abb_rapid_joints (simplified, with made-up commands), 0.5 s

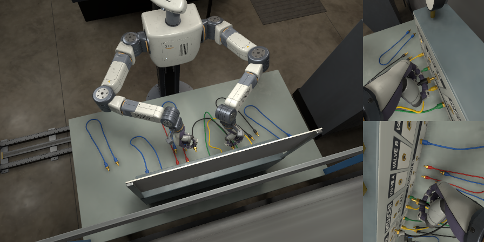R joints 93 35 -83 92 -95 69 -10, 647 -45 169, 45 79 -42, 0 -47 -88, 3, tips 18 33 107, 19 57 109, 6 45 63, -10 44 55, -22 42 51. L joints 108 20 -105 74 -97 88 -26, 688 123 153, 40 -34 -85, 1 -93 37, 3, tips 19 -33 106, 18 -57 108, 7 -45 62, -10 -42 56, -22 -42 51. Torso joints 652. Base. Camera 983 -241 1350, -37 13 -92, 27 96 2
T_ROB_R: MoveAbsJ [93.2,34.5,-83.3,92.1,-94.6,69.2,-10.2], v10, fine, tool0;
T_ROB_R: g_MoveTo 3.3;
T_ROB_R: Set_thumb [18.2,32.6,106.9];
T_ROB_R: Set_index [18.9,57.1,108.6];
T_ROB_R: Set_middle [6.3,44.9,62.6];
T_ROB_R: Set_ring [-10.2,44.0,55.2];
T_ROB_R: Set_little [-21.9,41.9,50.6];
T_ROB_L: MoveAbsJ [107.7,20.2,-105.2,73.8,-96.5,88.4,-25.7], v10, fine, tool0;
T_ROB_L: g_MoveTo 2.7;
T_ROB_L: Set_thumb [19.4,-33.5,106.4];
T_ROB_L: Set_index [18.5,-57.1,108.3];
T_ROB_L: Set_middle [6.6,-45.2,62.4];
T_ROB_L: Set_ring [-10.0,-42.4,56.2];
T_ROB_L: Set_little [-21.7,-41.9,51.1];
Set_torso [652.5];
Set_base [0.0,0.0,0.0];

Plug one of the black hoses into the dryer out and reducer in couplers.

T_ROB_R: MoveAbsJ [93.2,34.5,-83.3,92.0,-94.6,69.2,-10.2], v10, fine, tool0;
T_ROB_R: g_MoveTo 0.0;
T_ROB_R: Set_thumb [18.9,41.1,102.3];
T_ROB_R: Set_index [21.5,44.8,101.2];
T_ROB_R: Set_middle [6.3,44.8,62.7];
T_ROB_R: Set_ring [-10.3,44.1,54.9];
T_ROB_R: Set_little [-21.3,41.9,50.9];
T_ROB_L: MoveAbsJ [107.2,19.5,-105.6,72.2,-98.5,86.5,-25.0], v30, fine, tool0;
T_ROB_L: g_MoveTo 0.0;
T_ROB_L: Set_thumb [21.1,-55.1,92.4];
T_ROB_L: Set_index [23.6,-35.4,92.6];
T_ROB_L: Set_middle [6.7,-45.2,62.3];
T_ROB_L: Set_ring [-10.1,-42.6,55.9];
T_ROB_L: Set_little [-21.3,-41.5,51.4];
Set_base [0.0,-0.1,0.0];
